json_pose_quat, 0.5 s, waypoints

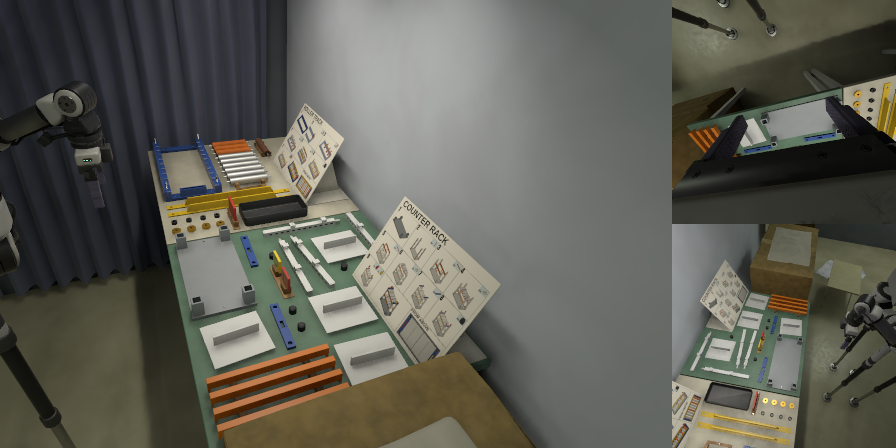R 425 241 349, 0 0 -100, 0 100 0, 110. Base. Camera 569 -842 908, 34 76 -55, 93 -37 6
{"arm": {"position": [0.425, 0.241, 0.349], "rotation": [0.002, 0.000, 1.000, 0.001], "gripper": 0.110}, "base": [0.000, 0.000, 0.000]}

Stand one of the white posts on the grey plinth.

{"arm": {"position": [0.427, 0.242, 0.347], "rotation": [0.000, 0.000, 1.000, 0.000]}, "base": [0.106, 0.038, 0.010]}
